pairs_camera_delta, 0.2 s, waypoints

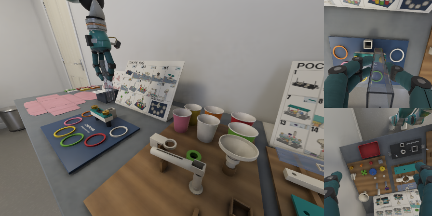R 358 -7 -230, 0 91 40, -70 -29 66, 126, tips 0 -75 146, 12 74 147, -12 74 147. L -216 -124 425, 0 91 41, 81 23 -53, 18, tips 0 19 145, 12 -16 147, -12 -17 146. Base. Head 46 24. Camera 270, 0 -91 -41

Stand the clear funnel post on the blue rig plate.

R: position x=+0 y=+0 z=+0 index index_x=+0 index_y=+0 index_z=+0 middle middle_x=+0 middle_y=+0 middle_z=+0 | L: position x=-24 y=+9 z=+28 rotation rx=+0.2 ry=+0.0 rz=+0.2 grip=-15 thumb thumb_x=+0 thumb_y=-19 thumb_z=-8 index index_x=+0 index_y=+16 index_z=-6 middle middle_x=+0 middle_y=+14 middle_z=-5
